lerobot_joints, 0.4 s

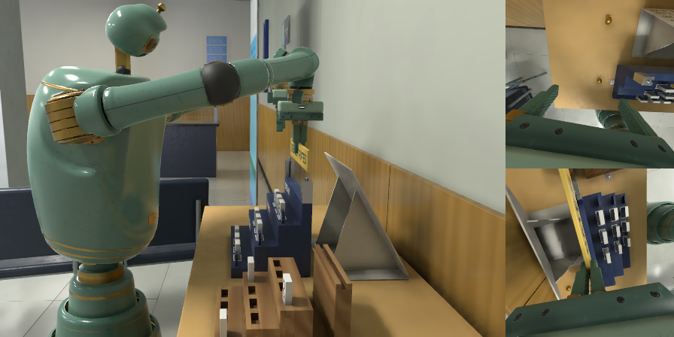R joints 113 0 -88 60 -122 123 -82, 548 21 293, 0 0 -100, -98 -18 1, 5. L joints 115 61 -83 98 156 -141 94, 477 352 322, 0 0 -100, 0 -100 0, 110. Torso joints 281. Base. Camera 580 -1152 441, -13 98 -17, 99 13 1
{"right_j1.pos": 113.0, "right_j2.pos": 0.0, "right_j3.pos": -87.7, "right_j4.pos": 59.6, "right_j5.pos": -122.0, "right_j6.pos": 122.8, "right_j7.pos": -82.0, "right_grip.pos": 5, "left_j1.pos": 115.2, "left_j2.pos": 61.1, "left_j3.pos": -82.8, "left_j4.pos": 98.1, "left_j5.pos": 155.5, "left_j6.pos": -141.0, "left_j7.pos": 94.1, "left_grip.pos": 100, "t1.pos": 281.5, "forward.pos": 0.0, "left.pos": 0.0, "turn_left.pos": 0.0}

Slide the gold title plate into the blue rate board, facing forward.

{"right_j1.pos": 111.2, "right_j2.pos": -4.2, "right_j3.pos": -87.6, "right_j4.pos": 57.2, "right_j5.pos": -122.3, "right_j6.pos": 120.4, "right_j7.pos": -79.1, "right_grip.pos": 0, "left_j1.pos": 115.2, "left_j2.pos": 61.1, "left_j3.pos": -82.7, "left_j4.pos": 98.1, "left_j5.pos": 155.5, "left_j6.pos": -141.0, "left_j7.pos": 94.1, "left_grip.pos": 100, "t1.pos": 281.4, "forward.pos": 0.1, "left.pos": 0.2, "turn_left.pos": 0.0}
